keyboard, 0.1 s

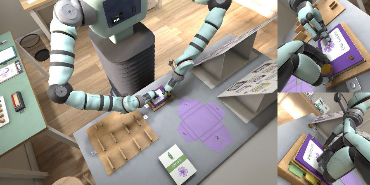R 19 787 412, 37 91 21, 79 -42 45, 0, tips 18 37 68, 14 42 105, 5 37 63. L 95 783 438, 0 100 1, 66 0 75, 17, tips 9 -23 104, 19 -52 105, 4 -53 105. Base. Camera 819, -8 86 50, 100 9 0

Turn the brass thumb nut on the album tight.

L> d3 r1 s1 e4 l1 x15 thumb 1 0 0 middle 1 -1 1
